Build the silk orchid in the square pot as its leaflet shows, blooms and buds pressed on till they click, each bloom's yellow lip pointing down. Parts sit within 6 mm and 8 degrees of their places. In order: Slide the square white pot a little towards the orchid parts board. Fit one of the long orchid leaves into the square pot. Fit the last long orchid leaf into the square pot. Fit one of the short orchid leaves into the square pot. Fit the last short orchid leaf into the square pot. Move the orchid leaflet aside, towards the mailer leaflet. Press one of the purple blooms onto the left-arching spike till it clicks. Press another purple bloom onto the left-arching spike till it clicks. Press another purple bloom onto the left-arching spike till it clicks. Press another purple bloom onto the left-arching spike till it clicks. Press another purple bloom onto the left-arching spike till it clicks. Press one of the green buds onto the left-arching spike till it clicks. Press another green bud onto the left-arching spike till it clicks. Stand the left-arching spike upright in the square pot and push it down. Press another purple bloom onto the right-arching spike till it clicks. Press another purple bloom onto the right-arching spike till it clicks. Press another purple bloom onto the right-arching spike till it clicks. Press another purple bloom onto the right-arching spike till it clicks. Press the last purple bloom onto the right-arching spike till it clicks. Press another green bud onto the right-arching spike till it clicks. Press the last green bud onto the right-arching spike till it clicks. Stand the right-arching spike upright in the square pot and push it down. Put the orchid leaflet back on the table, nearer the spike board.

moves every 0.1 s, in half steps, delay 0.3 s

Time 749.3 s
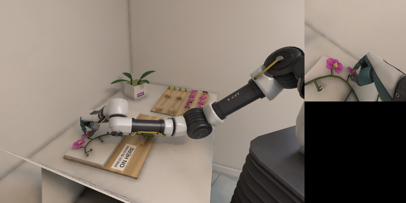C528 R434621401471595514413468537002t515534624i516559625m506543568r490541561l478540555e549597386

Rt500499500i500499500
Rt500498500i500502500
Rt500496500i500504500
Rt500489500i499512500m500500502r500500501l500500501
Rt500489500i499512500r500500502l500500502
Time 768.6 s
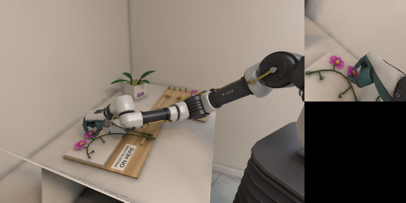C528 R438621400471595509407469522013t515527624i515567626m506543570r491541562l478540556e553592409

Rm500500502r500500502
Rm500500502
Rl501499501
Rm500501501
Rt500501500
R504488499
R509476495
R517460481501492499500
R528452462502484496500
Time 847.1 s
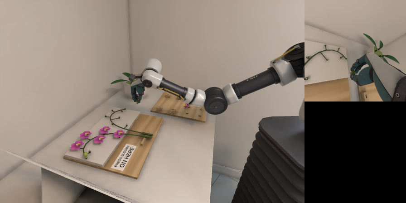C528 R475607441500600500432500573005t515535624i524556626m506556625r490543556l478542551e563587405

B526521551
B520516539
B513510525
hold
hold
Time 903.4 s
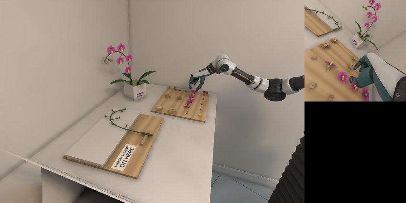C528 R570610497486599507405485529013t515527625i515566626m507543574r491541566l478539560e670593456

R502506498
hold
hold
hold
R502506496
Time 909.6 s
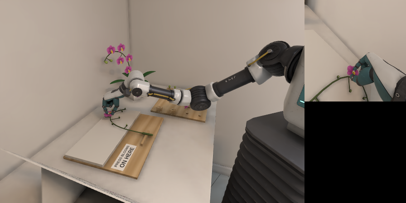C528 R451616435483599502402483507004t515534624i516562626m507544569r490541561l479540556e561592431

hold
R496492509500508503500
R484492518500514503500
R477492525499520504500
R476496527499520504500
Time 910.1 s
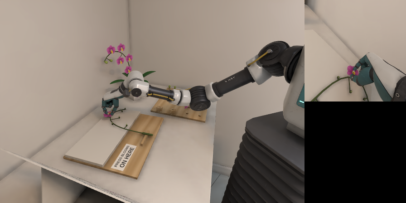C528 R450616435483598502402483508004t515534624i516562626m507544569r490541561l479540556e561592430

R482498524500518503500
R487498518500514503500
R496498509
R500496503
R503496500502500501500
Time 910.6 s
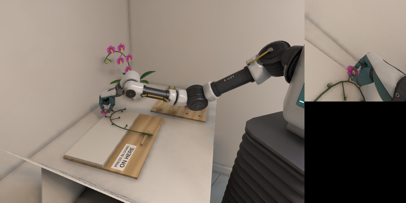C528 R444616442481598505405480524004t515534624i516562626m507544569r490541561l479540556e556589426

hold
hold
R504500501503504502500
R505506504504508505500
R503508502
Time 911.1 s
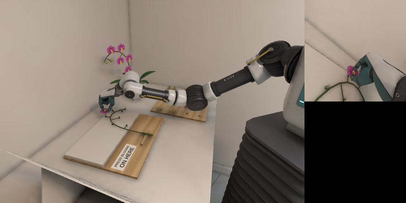C528 R444616442480598505405480524004t515534624i516562626m507544569r490541561l479540556e556589426

R503506500t499503499i501494498m500500499r500501499l500500499
R503506500
R503510500
R503512500
R504514498
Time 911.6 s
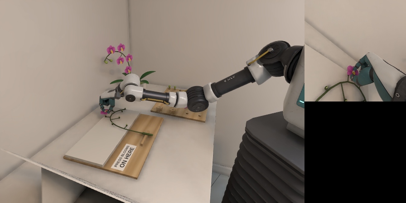C528 R444618443478597507406477527004t514533624i516561625m507544569r490541560l478540555e557590425

R504512498
hold
Rt502504499
hold
hold
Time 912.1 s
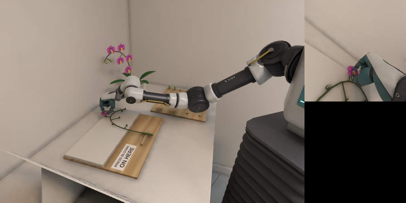C528 R444620443478597508407476527004t514534624i516561625m507544568r490541560l478540555e557591425

R504512498
R504516498
R504518498
hold
R503502500
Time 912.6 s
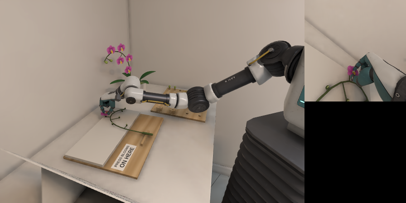C528 R444620443477597508407476527003t514534624i516561625m507544568r490541560l478540555e557591425

R504494498
hold
R503494500
hold
hold
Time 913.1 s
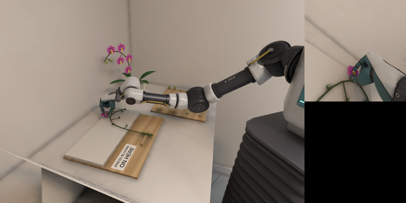C528 R444621443478597507406477527004t515534624i516561625m507544568r490541560l478540555e557591425

hold
Rt501503499i500496499
Rt500501500i500499500
Rt500499500i500501500
Rt500497500i500503500
Rt500496500i500505500
Ri500504500
Rt500497500i500502500m500500502r500500501l500500501
Rr500500502l500500502
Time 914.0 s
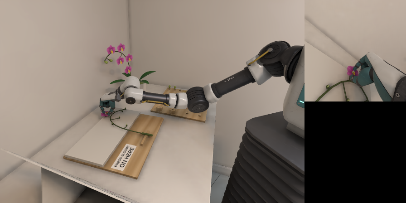C528 R444621443479597507406477527007t515531624i516563625m507544568r490541560l478540555e557591425

R504496498i499500500r500500503
Rm499500502
Rt501499500m499500502r500500502l501500502
Rm500500502r500500502
Rm500500502
Rm500500502r500499501l500499501
R503492500m500500502r500499501
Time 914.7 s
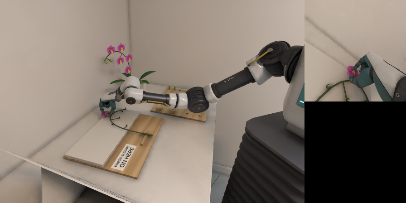C528 R444621443478597507406477527013t515527624i515566625m506543572r490541565l479540558e557591425

R504484498
R510470493501496498500
R519456484500490497500
R529456474499480494500
R537464463499472494500
R542476456497464493500
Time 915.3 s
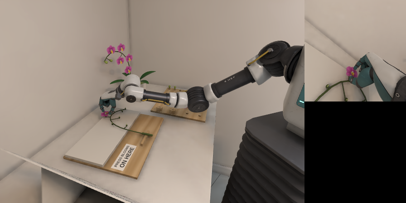C528 R446616442479598507405478524013t515527624i515566625m507543574r490540566l478539559e558591427

R544484453497462493500
R542488456499464492500
R539494459499468492500
R532498466497474493500
R523500475498480496500
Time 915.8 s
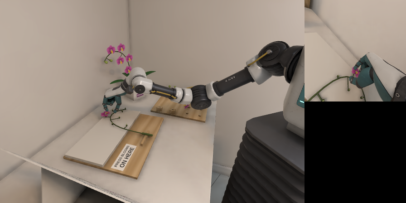C528 R455611432483599501401483498013t515527624i515566625m507543574r490540566l478539559e564592435

R516500485500488497500
R509498491498494499500
hold
R501496498
hold
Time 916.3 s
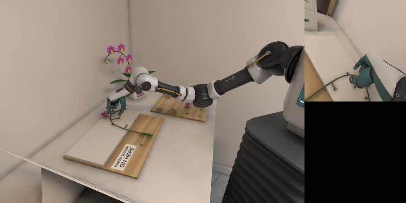C528 R460612426487599498402487483013t515527624i515566625m507543574r490540566l478539559e566592438

B499500499
B493500492
B482499479
B469499464
B457499451
B447499440
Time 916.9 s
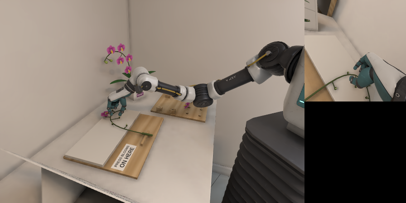C528 R462613429487599498402487484013t515527624i515566625m507543574r490540566l478539559e572592442

B439500430
B436500426
B434501424
B437500428
B443500434
